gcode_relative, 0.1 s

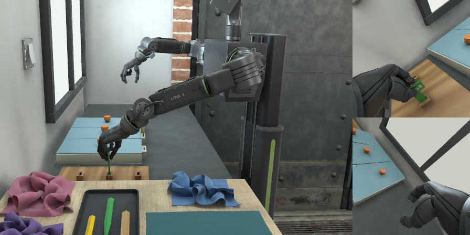R 410 -398 203, 0 0 -100, 99 10 0, 39, tips 13 13 104, 20 65 105, 6 66 105, -9 34 55, -18 33 50. L 589 332 84, 8 -15 -99, -98 16 -10, 0, tips 12 -34 104, 20 -47 105, 3 -46 105, -8 -35 47, -18 -35 43. Base. Camera 695 1467 501, -26 -93 -25, -96 26 3

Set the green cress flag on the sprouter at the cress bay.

T1 G91 G1 X0.0 Y0.0 Z0.0 A0.0 B0.0 C0.0 S39.5
T2 G91 G1 X-0.1 Y0.1 Z3.8 A0.0 B0.0 C0.0 S0.3
